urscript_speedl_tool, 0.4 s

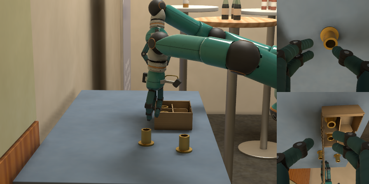R 71 307 1793, -2 93 -38, 100 0 -5, 31, tips 0 -24 145, 12 24 146, -12 24 147. L 43 410 1447, -10 99 4, -30 1 -95, 31, tips 0 25 145, 12 -24 147, -12 -23 147. Base. Camera 510, 0 23 97, 100 0 0

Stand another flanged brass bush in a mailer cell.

speedl(in_tool([0.000, 0.000, 0.000, 0.00, 0.00, 0.00]), a=5) # right
rq_move(193) # right
set_thumb([0.000, 0.000, 0.000]) # right
set_index([0.000, 0.000, 0.000]) # right
set_middle([0.000, 0.000, 0.000]) # right
speedl(in_tool([-0.028, 0.042, 0.003, 0.02, 0.02, 0.01]), a=5) # left
rq_move(193) # left
set_thumb([0.000, 0.000, 0.000]) # left
set_index([0.000, 0.000, 0.000]) # left
set_middle([0.000, 0.000, 0.000]) # left
set_base([0.000, 0.000, 0.000])
